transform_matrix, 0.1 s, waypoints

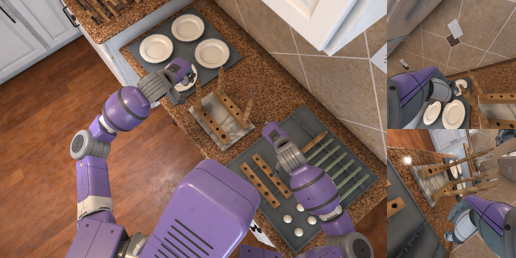R 564 -245 145, 46 -37 -81, 59 81 -4, 27, tips 15 26 124, 24 68 125, 7 67 126, -10 40 66. L 637 110 302, 19 -10 -98, -96 19 -20, 0, tips 35 -65 102, 21 -42 63, 5 -40 64, -10 -38 59. Base. Camera 192 -50 1118, 31 12 -94, 22 -98 -5
right matrix: -0.670 0.586 0.456 0.564 0.459 0.810 -0.366 -0.245 -0.583 -0.036 -0.811 0.145; gripper: 0.027; thumb: 0.015 0.026 0.124; index: 0.024 0.068 0.125; middle: 0.007 0.067 0.126; ring: -0.010 0.040 0.066
left matrix: -0.211 -0.959 0.187 0.637 -0.975 0.194 -0.104 0.110 0.064 -0.204 -0.977 0.302; gripper: 0.000; thumb: 0.035 -0.065 0.102; index: 0.021 -0.042 0.063; middle: 0.005 -0.040 0.064; ring: -0.010 -0.038 0.059
base: 0.000 0.000 0.000

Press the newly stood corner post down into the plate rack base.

right matrix: -0.741 0.616 0.268 0.562 0.551 0.785 -0.283 -0.309 -0.385 -0.061 -0.921 0.121; gripper: 0.026; middle: 0.007 0.067 0.125
left matrix: -0.166 -0.968 0.190 0.640 -0.986 0.161 -0.040 0.082 0.008 -0.194 -0.981 0.304; thumb: 0.034 -0.066 0.101; index: 0.021 -0.042 0.064; ring: -0.010 -0.037 0.059
